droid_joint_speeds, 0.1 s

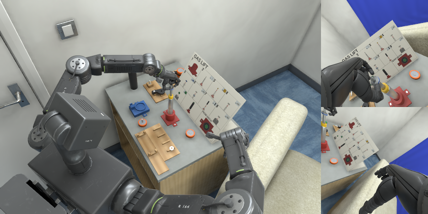R joints -4 133 -1 123 97 -33 46, 466 -326 1046, 0 0 -100, 100 0 0, 81, tips 13 -10 103, 18 89 104, 3 90 105, -11 90 102, -24 88 86. L joints 104 27 -107 76 97 -45 25, 645 55 989, -5 -12 -99, -89 46 -1, 17, tips 14 -19 91, 14 -60 92, 5 -37 61, -8 -33 53, -18 -33 49. Torso joints 672. Base. Camera -88 -389 1865, 53 37 -77, 56 -83 -1

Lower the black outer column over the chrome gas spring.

[0.00, 0.00, 0.00, 0.00, 0.00, 0.00, 0.00, 0.00, 0.000, 0.000, 0.000, 0.000, 0.000, 0.000, 0.000, 0.000, 0.000, 0.000, 0.000, 0.000, 0.000, 0.000, 0.000, 0.08, 0.00, 0.10, -0.06, 0.09, -0.16, -0.07, 0.79, 0.000, 0.000, 0.000, 0.000, 0.000, 0.000, 0.000, 0.000, 0.000, 0.000, 0.000, 0.000, 0.000, 0.000, 0.000, 0.000, 0.000, 0.000, 0.00]
